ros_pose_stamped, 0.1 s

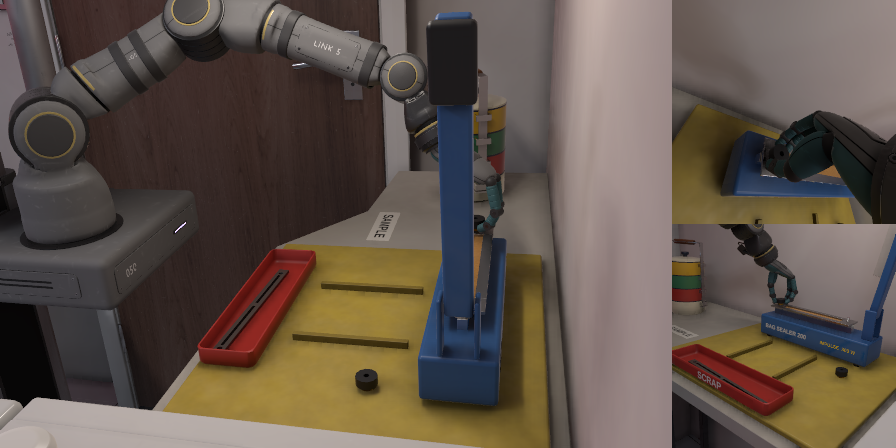R 656 76 113, -2 2 -100, 88 -47 -2, 18, tips 15 25 104, 18 55 105, 4 55 105. Base. Camera 716 -824 491, -26 89 -39, 97 25 -7
pose: {position: {x: 0.6555, y: 0.0762, z: 0.1133}, orientation: {x: -0.858, y: -0.514, z: 0.001, w: 0.012}}
gripper: {position: 0.0180}
thumb: {thumb_x: 0.0145, thumb_y: 0.0247, thumb_z: 0.1043}
index: {index_x: 0.0183, index_y: 0.0554, index_z: 0.1049}
middle: {middle_x: 0.0035, middle_y: 0.0551, middle_z: 0.1049}
base: {forward: 0.0000, left: 0.0000, turn_left: 0.000}

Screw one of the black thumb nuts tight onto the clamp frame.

pose: {position: {x: 0.6565, y: 0.0751, z: 0.1152}, orientation: {x: -0.952, y: -0.307, z: 0.000, w: 0.001}}
gripper: {position: 0.0034}
thumb: {thumb_x: 0.0142, thumb_y: 0.0450, thumb_z: 0.0966}
index: {index_x: 0.0172, index_y: 0.0434, index_z: 0.1013}
middle: {middle_x: 0.0036, middle_y: 0.0480, middle_z: 0.1022}
base: {forward: -0.0001, left: 0.0000, turn_left: 0.000}
